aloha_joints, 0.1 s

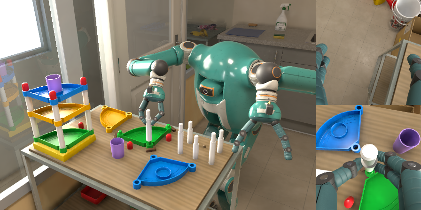R joints 99 37 -54 99 57 -81 136, 583 59 153, 54 33 -77, 55 -83 3, 13, tips 0 -15 144, 12 14 146, -12 16 146. L joints 77 101 -37 96 -103 85 -37, 538 538 241, 46 33 -82, 57 -82 0, 126, tips 0 75 145, 12 -74 147, -12 -74 147. Torso joints 428. Base. Camera 1225 903 759, -57 -69 -45, -77 64 -2
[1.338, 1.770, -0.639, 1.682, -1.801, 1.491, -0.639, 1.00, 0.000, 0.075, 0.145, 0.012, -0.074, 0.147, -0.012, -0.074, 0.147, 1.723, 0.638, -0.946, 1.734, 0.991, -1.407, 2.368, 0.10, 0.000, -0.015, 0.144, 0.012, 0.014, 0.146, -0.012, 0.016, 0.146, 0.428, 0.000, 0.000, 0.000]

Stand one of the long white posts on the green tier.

[1.338, 1.770, -0.639, 1.682, -1.802, 1.491, -0.638, 1.00, 0.000, 0.075, 0.145, 0.012, -0.074, 0.147, -0.012, -0.074, 0.147, 1.704, 0.657, -0.938, 1.769, 0.994, -1.410, 2.379, 0.00, 0.000, 0.017, 0.126, 0.012, -0.012, 0.132, -0.012, -0.014, 0.131, 0.428, 0.000, 0.000, 0.000]
